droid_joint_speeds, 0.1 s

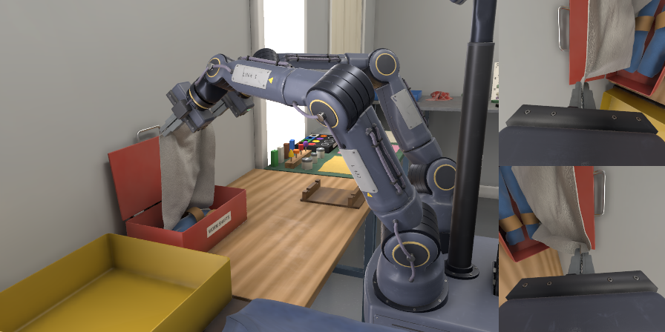R joints -36 36 5 62 -56 57 -40, 638 16 335, 79 0 -62, 62 1 79, 2. L joints 12 19 35 76 -52 48 -62, 637 224 335, 78 0 -62, -62 1 -78, 2. Torso joints 422. Camera -61 1112 560, 45 -85 -28, -89 -46 -4

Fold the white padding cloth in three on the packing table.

[-0.03, -0.09, -0.02, 0.25, -0.02, -0.05, 0.14, 0.98, 0.08, -0.10, 0.01, 0.20, 0.09, -0.03, -0.02, 1.00, 0.000]
